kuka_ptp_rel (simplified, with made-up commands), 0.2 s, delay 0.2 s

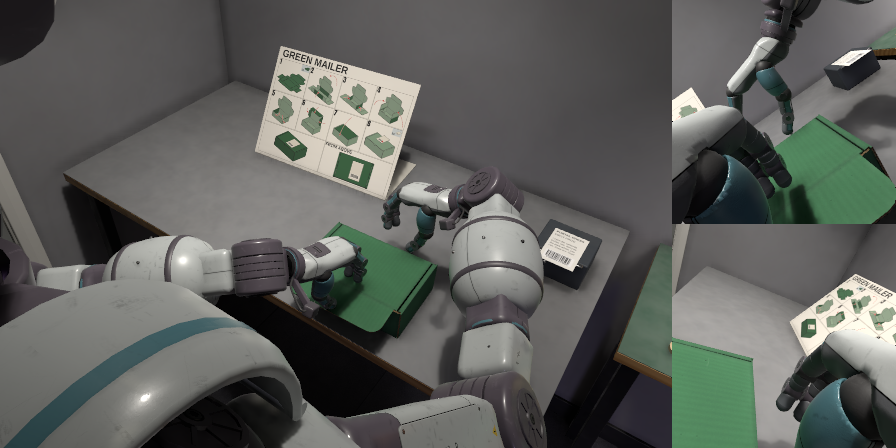R joints 55 16 -40 64 80 -67 -50, 775 24 104, -6 26 -96, 32 92 23, 49, tips 22 24 153, 30 94 155, 6 94 154. L joints 26 32 -49 123 -8 -72 55, 572 37 103, 31 -4 -95, -94 10 -32, 51, tips 21 -22 153, 30 -93 155, 6 -93 154. Torso joints 561. Base. Camera -34 -365 900, 62 43 -66, 58 -81 2

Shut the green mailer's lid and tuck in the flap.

R: PTP_REL {A1 -0.01, A2 0.01, A3 -0.01, A4 0.05, A5 -0.02, A6 0.01, A7 0.04}
R: GRIP(55.1)
L: PTP_REL {A1 -4.47, A2 -0.22, A3 0.67, A4 -1.88, A5 -14.37, A6 7.58, A7 7.14}
L: GRIP(50.3)
